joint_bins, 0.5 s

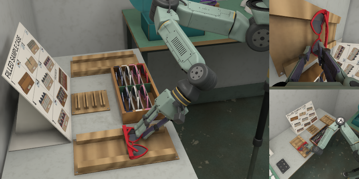R joints 9 105 -100 126 -129 86 19, 637 350 34, 70 18 -69, 67 17 73, 21. Torso joints 618. Base. Camera 583 1171 693, 8 -85 -52, -100 -7 -3

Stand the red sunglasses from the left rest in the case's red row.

128 128 128 127 128 128 127 0 128 128 128 128
